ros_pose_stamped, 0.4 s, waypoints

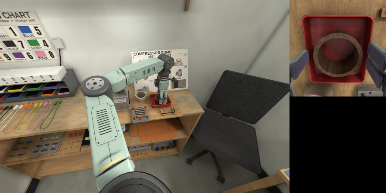R 749 -227 57, 0 0 -100, -100 5 0, 94. Base. Head -11 42. Camera 238 -16 554, 72 -15 -67, -20 -98 0
pose: {position: {x: 0.7486, y: -0.2265, z: 0.0570}, orientation: {x: 0.691, y: -0.723, z: 0.001, w: 0.001}}
gripper: {position: 0.0940}
base: {forward: 0.0000, left: 0.0000, turn_left: 0.000}
head: {pan: -0.198, tilt: 0.739}

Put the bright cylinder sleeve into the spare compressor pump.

pose: {position: {x: 0.7538, y: -0.2157, z: 0.0790}, orientation: {x: 0.690, y: -0.723, z: 0.001, w: 0.001}}
gripper: {position: 0.0961}
